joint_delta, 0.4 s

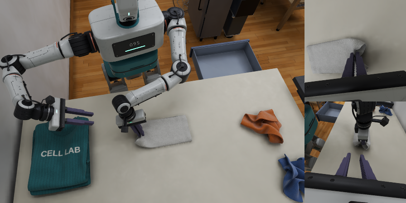R joints 131 92 -119 108 -43 78 -63, 384 -294 993, 14 75 -64, 98 -18 0, 32. L joints 86 -14 -86 67 -111 101 67, 477 -97 849, 23 18 -95, -18 -96 -23, 7. Torso joints 277. Base. Camera 830 -144 1871, -44 14 -89, 34 94 -2

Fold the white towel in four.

R499500501500500500500500 L548508478509546513500498
